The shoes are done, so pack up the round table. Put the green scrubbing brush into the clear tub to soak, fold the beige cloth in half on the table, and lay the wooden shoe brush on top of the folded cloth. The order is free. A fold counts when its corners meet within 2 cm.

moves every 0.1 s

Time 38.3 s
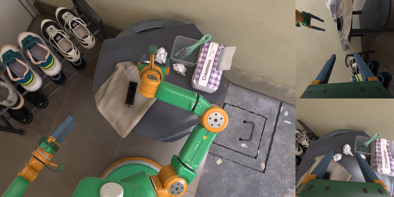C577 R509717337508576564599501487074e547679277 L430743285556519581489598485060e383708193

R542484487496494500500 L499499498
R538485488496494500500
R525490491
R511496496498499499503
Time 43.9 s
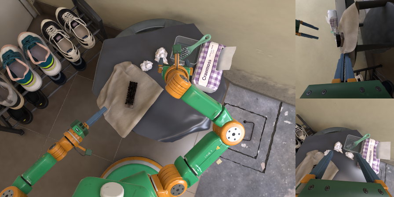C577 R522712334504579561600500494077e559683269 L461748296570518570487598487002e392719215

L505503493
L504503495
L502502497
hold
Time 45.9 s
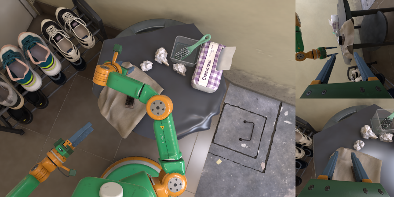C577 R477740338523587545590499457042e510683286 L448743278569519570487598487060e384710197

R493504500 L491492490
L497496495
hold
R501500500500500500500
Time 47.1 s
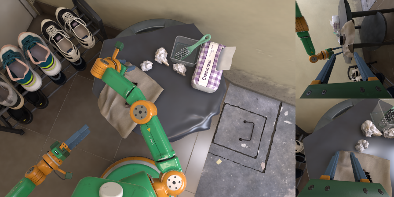C577 R480750344531587539584494447036e498692284 L446741276570518569487598487060e383707194

R502507503501500500500
R501504501501500500491
hold
R502500500500500500491
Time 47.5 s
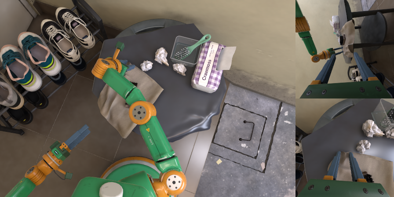C577 R481751344531586540584494447019e497694283 L446741276570518569487598487060e383707194

R501500500
R500500499500500500491
hold
R501499499500500500495
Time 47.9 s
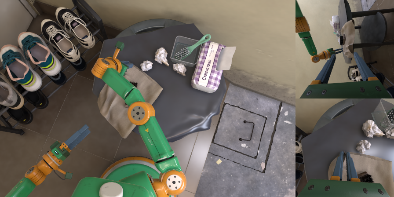C577 R481751344531586540584494447003e497694283 L446741276570518569487598487060e383707194

hold
hold
hold
hold
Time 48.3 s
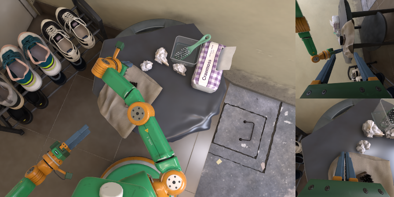C577 R481751344531586539584494446003e496694283 L446741276570518569487598487060e383707194

R502498498501500500490
R503497496
R505497494
R507498492
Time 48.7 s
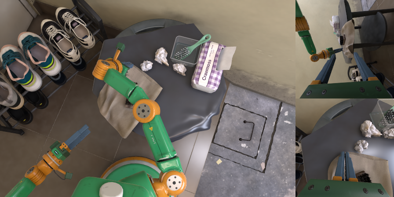C577 R482750343531586540584495447003e500692285 L446741276570518569487598487060e383707194

R509499491
R509499491
R507500492
R505500494
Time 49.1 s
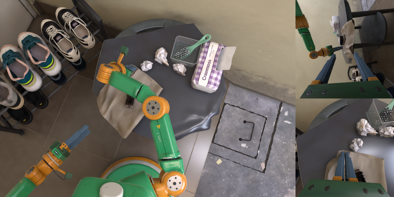C577 R485750340531586540584495446003e508690287 L446741276570518569487598487060e383707194

R504500497
hold
hold
hold
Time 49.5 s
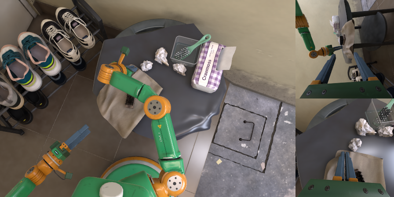C577 R485750339531586540584494446003e509689287 L446741276570518569487598487060e383707194

R501499499500500500513
R502498498500500500515
R503498498
R503497497
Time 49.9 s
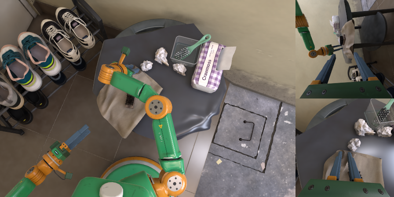C577 R486749339531586540584494446018e510689287 L446741276570518569487598487060e383707194

R500494495
R497489493500500501517
R494479490
R495469488500499500512
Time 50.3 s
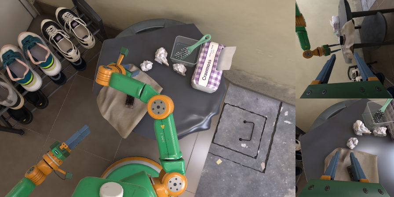C577 R484742335530586540584495447045e511686287 L446741276570518569487598487060e383707194

R506466489501495500500
R520467493503491500508
R531470496504488500500e545481494
R537473498504486500508
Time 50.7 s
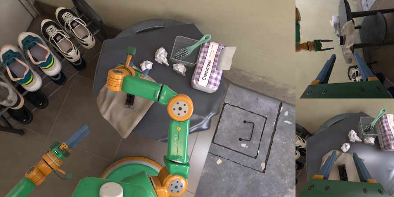C577 R494728333523584549592498460062e525677285 L446741276570518569487598487060e383707194

R540474499504485499500
R540474499504485499508
R540474498504485500500
R537476498503486500500
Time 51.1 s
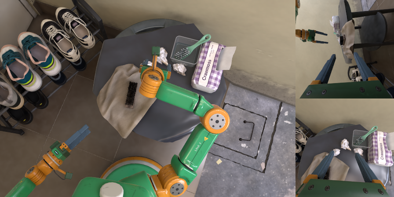C577 R510716333510581558598501482071e548677277 L446741276570518569487598487060e383707194

R523486499502492499500
R509495500
hold
R500500499500500499500
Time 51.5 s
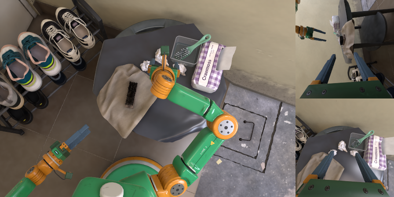C577 R514714333508580560599500487071e554679273 L446741276570518569487598487060e383707194

hold
hold
hold
hold
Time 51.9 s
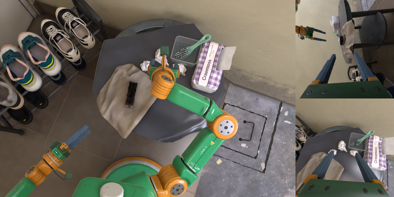C577 R514714333508580560599500487071e554679273 L446741276570518569487598487060e383707194

hold
hold
hold
hold
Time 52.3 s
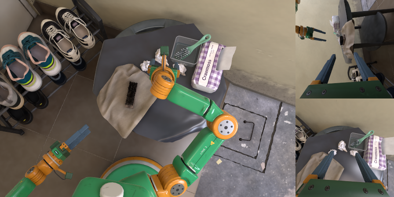C577 R514714333508580560599500487071e554679273 L446741276570518569487598487060e383707194

hold
hold
hold
hold
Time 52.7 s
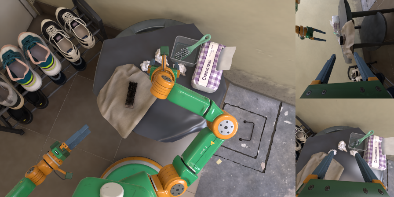C577 R514714333508580560599500487071e554679273 L446741276570518569487598487060e383707194

hold
hold
hold
hold
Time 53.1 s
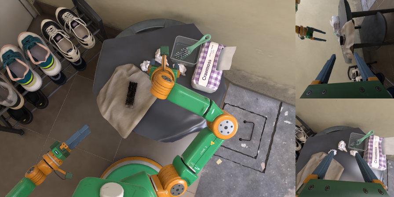C577 R514714333508580560599500487071e554679273 L446741276570518569487598487060e383707194

done
